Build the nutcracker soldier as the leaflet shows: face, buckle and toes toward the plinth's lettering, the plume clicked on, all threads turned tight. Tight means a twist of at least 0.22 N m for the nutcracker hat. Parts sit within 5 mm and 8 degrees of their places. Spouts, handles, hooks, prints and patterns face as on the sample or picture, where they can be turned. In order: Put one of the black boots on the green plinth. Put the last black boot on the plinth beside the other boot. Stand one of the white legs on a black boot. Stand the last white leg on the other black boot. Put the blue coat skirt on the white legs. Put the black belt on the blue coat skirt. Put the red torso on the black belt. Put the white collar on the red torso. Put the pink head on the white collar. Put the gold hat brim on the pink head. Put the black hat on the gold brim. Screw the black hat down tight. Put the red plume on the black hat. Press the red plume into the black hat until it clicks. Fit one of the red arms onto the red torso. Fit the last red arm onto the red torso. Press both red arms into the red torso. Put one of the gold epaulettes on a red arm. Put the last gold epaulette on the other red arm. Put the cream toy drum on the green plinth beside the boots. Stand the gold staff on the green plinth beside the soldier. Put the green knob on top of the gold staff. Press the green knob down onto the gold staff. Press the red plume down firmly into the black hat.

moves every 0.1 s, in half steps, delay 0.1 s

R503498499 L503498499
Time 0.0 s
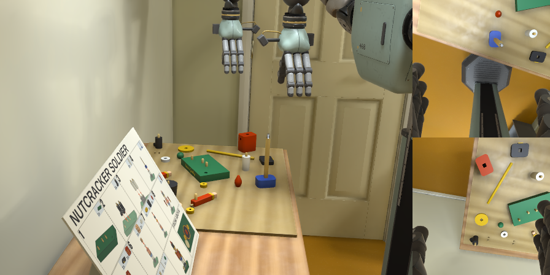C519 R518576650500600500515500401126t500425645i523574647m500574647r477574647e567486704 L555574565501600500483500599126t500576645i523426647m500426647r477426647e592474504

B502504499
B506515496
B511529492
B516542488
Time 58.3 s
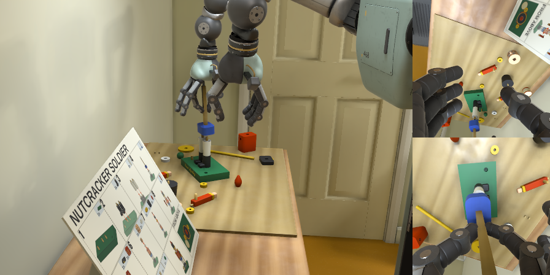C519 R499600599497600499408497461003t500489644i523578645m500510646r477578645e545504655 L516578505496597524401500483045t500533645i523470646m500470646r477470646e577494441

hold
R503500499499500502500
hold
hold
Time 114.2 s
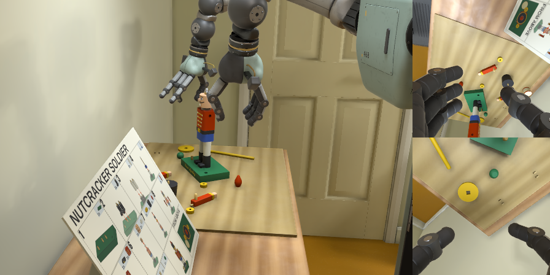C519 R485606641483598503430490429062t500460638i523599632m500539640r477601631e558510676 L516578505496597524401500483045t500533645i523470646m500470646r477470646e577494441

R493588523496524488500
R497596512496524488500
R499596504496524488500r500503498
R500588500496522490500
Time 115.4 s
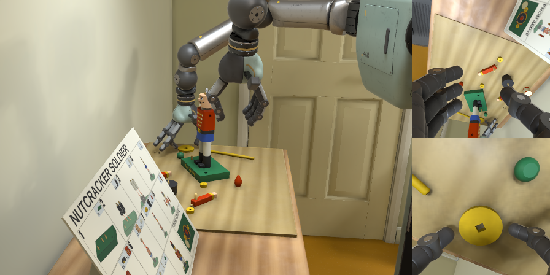C519 R483646646501600500411501455062t500459638i523599632m500539640r477603629e545535665 L516578505496597524401500483045t500533645i523470646m500470646r477470646e577494441

hold
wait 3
R503498499499496502500
R502500501499490502500
R503506503500490500500
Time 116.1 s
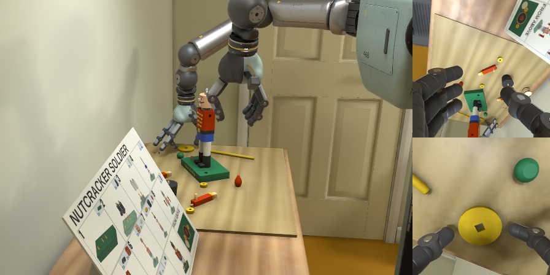C519 R483646646500600500412500453062t500459638i523599632m500539640r477603629e545535666 L516578505496597524401500483045t500533645i523470646m500470646r477470646e577494441

R504512501500492500500t500502498i500503497m500498498
R503514499t500505493m500495493
R502512501501498503500t500509491m500492491
R502508501t500510492m500490493
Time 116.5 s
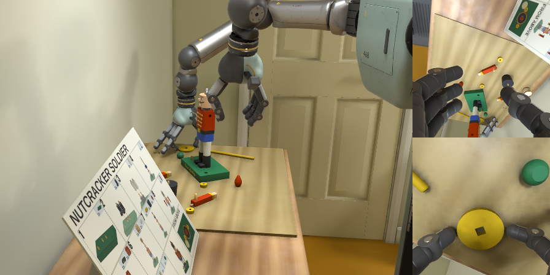C519 R483649647500600500414500448055t500462635i523599632m500535636r477603629e545536665 L516578505496597524401500483045t500533645i523470646m500470646r477470646e577494441

R503504499500500500500t500508495m500496496
R503500499t500503501m500501500
Rt500495507i500503498m500498499r500498502
Rt500497507i500499501m500494499r500494505
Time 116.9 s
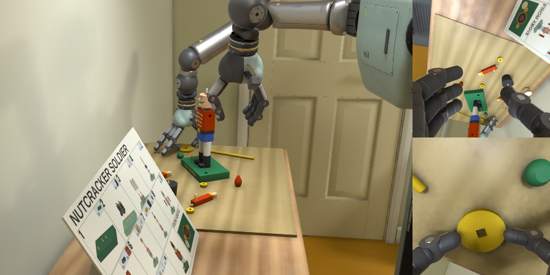C519 R483649647500600500414500448046t500469630i523599632m500532631r477603629e544537665 L516578505496597524401500483045t500533645i523470646m500470646r477470646e577494441

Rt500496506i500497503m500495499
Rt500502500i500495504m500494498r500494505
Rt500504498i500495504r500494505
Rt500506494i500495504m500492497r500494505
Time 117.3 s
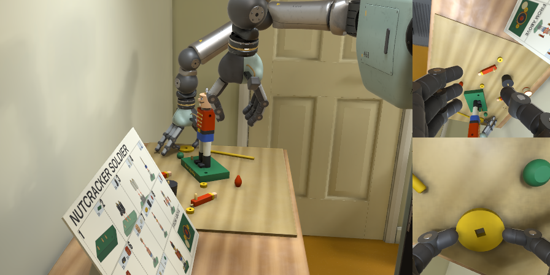C519 R483649647500600500414500448048t500465635i523596635m500531631r477597634e544537665 L516578505496597524401500483045t500533645i523470646m500470646r477470646e577494441

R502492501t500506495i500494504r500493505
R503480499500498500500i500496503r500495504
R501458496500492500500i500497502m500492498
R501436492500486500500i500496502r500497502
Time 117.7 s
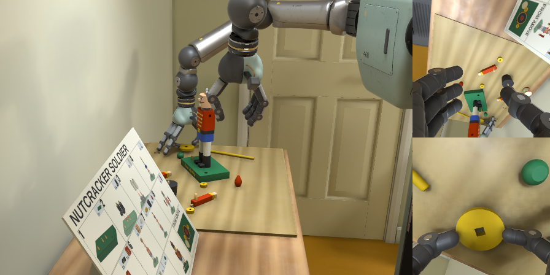C519 R483647647500600500415500447046t500466631i523591639m500530631r477591639e545536665 L516578505496597524401500483045t500533645i523470646m500470646r477470646e577494441

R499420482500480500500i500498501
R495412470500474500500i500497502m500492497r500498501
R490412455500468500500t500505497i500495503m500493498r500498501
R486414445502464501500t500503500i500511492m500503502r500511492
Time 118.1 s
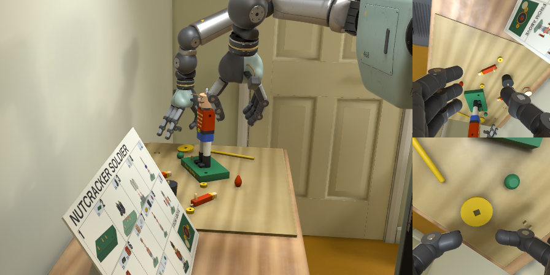C519 R482630642499600500425499434034t500470629i523588641m500522629r477588641e546527667 L516578505496597524401500483045t500533645i523470646m500470646r477470646e577494441

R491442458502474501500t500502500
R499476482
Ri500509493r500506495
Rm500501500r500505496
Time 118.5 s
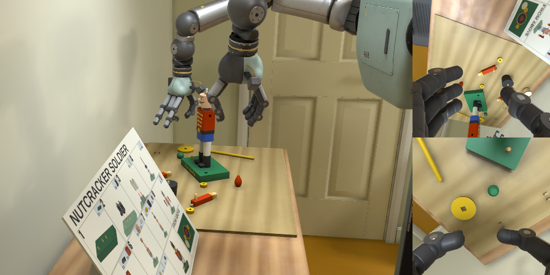C519 R480620635499600500436500423035t500473629i523598633m500525631r477598633e544520663 L516578505496597524401500483045t500533645i523470646m500470646r477470646e577494441

hold
R504504501500502500500i500502498
R505510504500508500500t500499500m500501500
R504526510500516500500t500495500m500505500
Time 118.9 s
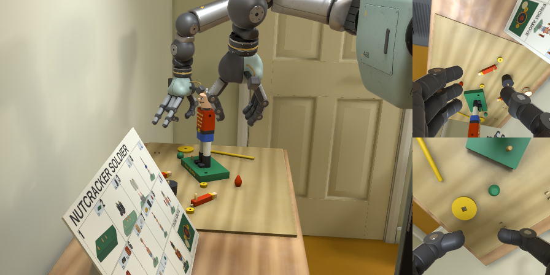C519 R480621635499600500435500424035t500473629i523602630m500525631r477602630e544521663 L516578505496597524401500483045t500533645i523470646m500470646r477470646e577494441

R506540517500524500500t500492502m500508502
R510556523500534500500t500489507m500511507
R511564526498540499500t500490509m500510509
R510568528498540499500
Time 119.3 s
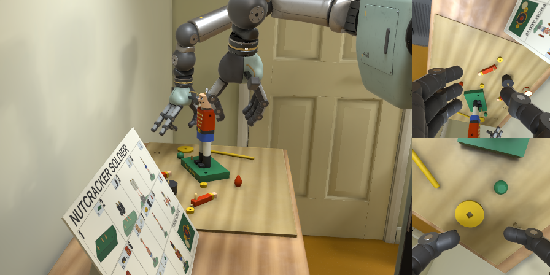C519 R481631639500600501421500439052t500465633i523603629m500534635r477602629e544526664 L516578505496597524401500483045t500533645i523470646m500470646r477470646e577494441

R509562525499536502500
R507548520499530502500
R507534514500522500500
R505520509500514500500
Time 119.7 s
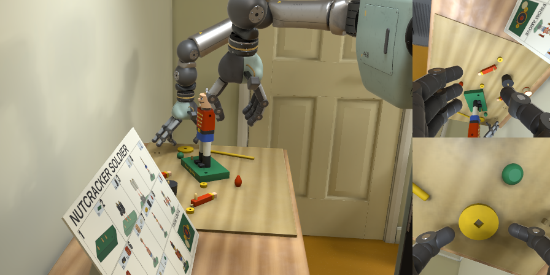C519 R483643645500600500408500461062t500460639i523603629m500539640r477602629e545535666 L516578505496597524401500483045t500533645i523470646m500470646r477470646e577494441

R503510503500506500500
Rt500500499
R503500499
hold
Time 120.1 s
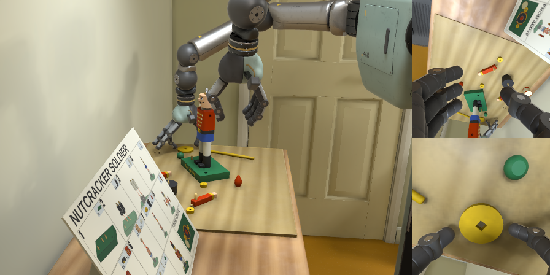C519 R483646645500600500406500465062t500460638i523603629m500539640r477602629e545538666 L516578505496597524401500483045t500533645i523470646m500470646r477470646e577494441

hold
R503502499
R503506499499498502500t500501498m500498498
R503512499501496503500t500505493m500495493e497502492
R503514499t500508491m500492491
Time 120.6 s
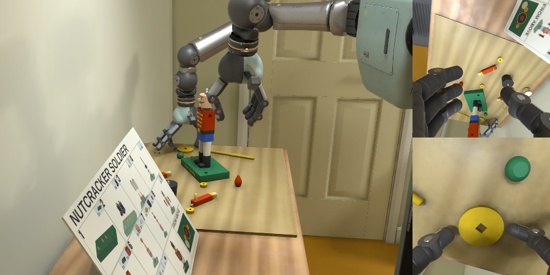C519 R483647645500600500407500465060t500460637i523603629m500538639r477602629e545538666 L516578505496597524401500483045t500533645i523470646m500470646r477470646e577494441

R503512499t500510493m500490493
R503508499t500508495m500496496
Rt500503501m500501500
Rt500496507i500498502m500498500r500499501
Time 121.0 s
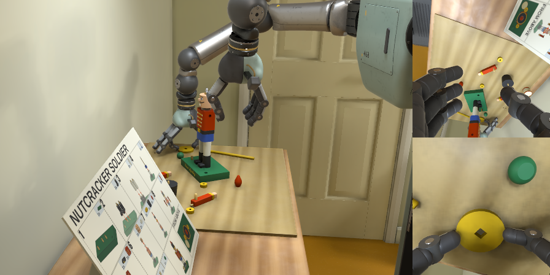C519 R483650645499600500407499464045t500468629i523603629m500531631r477602629e545539665 L516578505496597524401500483045t500533645i523470646m500470646r477470646e577494441

Rt500496507i500494505m500495500r500496503
Rt500497506r500494505
Rt500501501i500494505m500494497r500494505
Rt500504498i500494505r500494505
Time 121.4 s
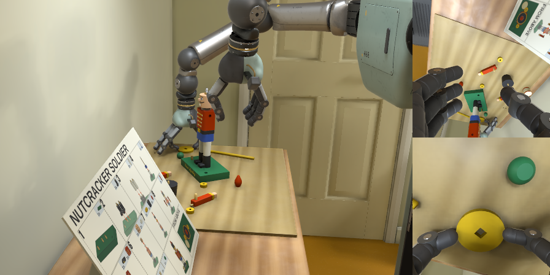C519 R483649645499600500407500464049t500464635i523598633m500531632r477598633e545539665 L516578505496597524401500483045t500533645i523470646m500470646r477470646e577494441

Rt500505497i500494505m500494497r500494505
Rt500507495i500493505m500491498r500493505
hold
R504498501
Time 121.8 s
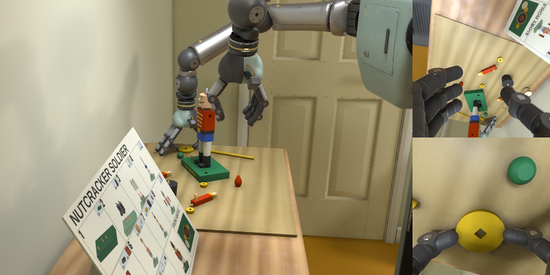C519 R483650645499600500407499464048t500466632i523592638m500531631r477592638e545539665 L516578505496597524401500483045t500533645i523470646m500470646r477470646e577494441

Rt500503498i500497502m500494498r500497502
R504498501t500504499i500497502m500492498
R504496500
R503494499
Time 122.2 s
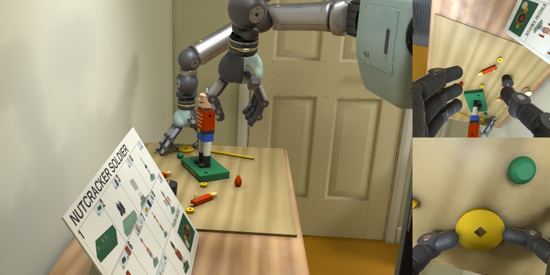C519 R483649645499600500407499464047t500466631i523589640m500530632r477589640e545539666 L516578505496597524401500483045t500533645i523470646m500470646r477470646e577494441

R502492501t500506498i500497502m500492497r500498501
R502488501
R503484499i500497501r500498501
R503484499i500499501r500497502
